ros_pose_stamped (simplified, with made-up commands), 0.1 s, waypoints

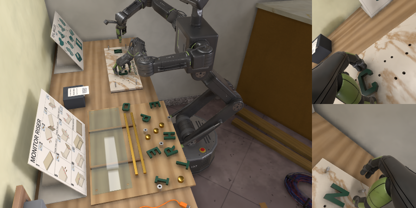R 437 -402 109, -1 0 -100, 0 -100 0, 50, tips 15 14 124, 24 79 125, 6 79 125, -10 40 66, -22 39 59. L 456 -85 34, 0 -1 -100, -100 -2 0, 69, tips 15 -4 124, 24 -88 126, 6 -89 125, -10 -41 60, -21 -39 54. Base. Camera 562 1364 984, -17 -74 -65, -98 21 1
right_pose: {position: {x: 0.4374, y: -0.4020, z: 0.1090}, orientation: {x: -1.000, y: 0.000, z: 0.003, w: 0.002}}
right_gripper: {position: 0.0499}
right_thumb: {thumb_x: 0.0154, thumb_y: 0.0144, thumb_z: 0.1243}
right_index: {index_x: 0.0238, index_y: 0.0792, index_z: 0.1252}
right_middle: {middle_x: 0.0062, middle_y: 0.0794, middle_z: 0.1254}
right_ring: {ring_x: -0.0097, ring_y: 0.0404, ring_z: 0.0662}
right_little: {little_x: -0.0215, little_y: 0.0394, little_z: 0.0593}
left_pose: {position: {x: 0.4560, y: -0.0846, z: 0.0342}, orientation: {x: 0.713, y: -0.701, z: 0.001, w: 0.005}}
left_gripper: {position: 0.0692}
left_thumb: {thumb_x: 0.0146, thumb_y: -0.0043, thumb_z: 0.1242}
left_index: {index_x: 0.0241, index_y: -0.0880, index_z: 0.1256}
left_middle: {middle_x: 0.0061, middle_y: -0.0891, middle_z: 0.1252}
left_ring: {ring_x: -0.0097, ring_y: -0.0411, ring_z: 0.0600}
left_little: {little_x: -0.0213, little_y: -0.0390, little_z: 0.0542}
base: {forward: 0.0000, left: 0.0000, turn_left: 0.000}

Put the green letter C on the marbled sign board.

right_pose: {position: {x: 0.4377, y: -0.4020, z: 0.1088}, orientation: {x: -1.000, y: -0.005, z: 0.002, w: -0.004}}
right_gripper: {position: 0.0494}
right_thumb: {thumb_x: 0.0154, thumb_y: 0.0139, thumb_z: 0.1243}
right_index: {index_x: 0.0240, index_y: 0.0796, index_z: 0.1250}
right_middle: {middle_x: 0.0061, middle_y: 0.0795, middle_z: 0.1254}
right_ring: {ring_x: -0.0097, ring_y: 0.0404, ring_z: 0.0655}
right_little: {little_x: -0.0214, little_y: 0.0394, little_z: 0.0593}
left_pose: {position: {x: 0.4571, y: -0.0856, z: 0.0450}, orientation: {x: 0.713, y: -0.701, z: 0.002, w: 0.005}}
left_gripper: {position: 0.0678}
left_thumb: {thumb_x: 0.0146, thumb_y: -0.0063, thumb_z: 0.1242}
left_index: {index_x: 0.0241, index_y: -0.0875, index_z: 0.1255}
left_middle: {middle_x: 0.0071, middle_y: -0.0891, middle_z: 0.1252}
left_ring: {ring_x: -0.0097, ring_y: -0.0401, ring_z: 0.0650}
left_little: {little_x: -0.0209, little_y: -0.0393, little_z: 0.0563}
base: {forward: -0.0001, left: 0.0003, turn_left: 0.000}
